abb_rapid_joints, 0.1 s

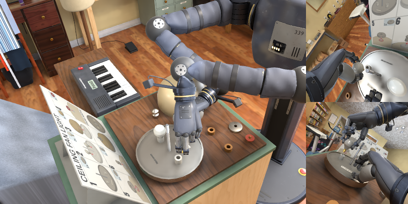R joints 90 34 -125 126 -7 -97 125, 543 -132 60, 68 -3 -73, 72 -15 67, 17, tips 16 32 124, 23 64 125, 6 64 125, -10 40 66, -21 39 60. L joints 91 -11 -88 56 54 -103 103, 617 -73 122, -1 0 -100, -75 -67 1, 33, tips 15 -22 124, 24 -70 125, 6 -70 125, -10 -42 56, -22 -42 51. Torso joints 655. Camera 1018 266 778, -49 -55 -67, -68 73 -9
T_ROB_R: MoveAbsJ [89.6,34.2,-125.1,126.0,-6.9,-97.3,124.7], vmax, fine, tool0;
T_ROB_R: g_MoveTo 17.1;
T_ROB_R: Set_thumb [15.7,31.9,124.2];
T_ROB_R: Set_index [23.4,63.9,125.3];
T_ROB_R: Set_middle [6.1,64.0,125.2];
T_ROB_R: Set_ring [-9.7,40.4,66.2];
T_ROB_R: Set_little [-21.5,39.2,59.6];
T_ROB_L: MoveAbsJ [91.3,-10.7,-87.6,55.6,54.5,-103.1,102.8], vmax, fine, tool0;
T_ROB_L: g_MoveTo 33.2;
T_ROB_L: Set_thumb [15.2,-21.7,124.2];
T_ROB_L: Set_index [24.0,-69.9,125.2];
T_ROB_L: Set_middle [5.8,-70.0,124.8];
T_ROB_L: Set_ring [-10.4,-42.4,56.0];
T_ROB_L: Set_little [-22.0,-41.9,50.9];
Set_torso [655.2];

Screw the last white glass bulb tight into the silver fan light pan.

T_ROB_R: MoveAbsJ [89.0,33.8,-125.4,125.0,-6.9,-96.6,124.8], vmax, fine, tool0;
T_ROB_R: g_MoveTo 39.6;
T_ROB_R: Set_thumb [14.7,8.9,126.2];
T_ROB_R: Set_index [23.6,64.2,126.1];
T_ROB_R: Set_middle [6.1,64.3,126.0];
T_ROB_R: Set_ring [-9.8,40.6,66.5];
T_ROB_R: Set_little [-21.2,39.1,60.1];
T_ROB_L: MoveAbsJ [91.4,-15.0,-87.6,46.4,53.9,-102.1,102.3], vmax, fine, tool0;
T_ROB_L: g_MoveTo 18.3;
T_ROB_L: Set_thumb [16.6,-35.4,121.4];
T_ROB_L: Set_index [23.1,-63.0,123.6];
T_ROB_L: Set_middle [5.7,-64.3,123.0];
T_ROB_L: Set_ring [-10.6,-42.4,55.9];
T_ROB_L: Set_little [-21.4,-41.1,51.2];
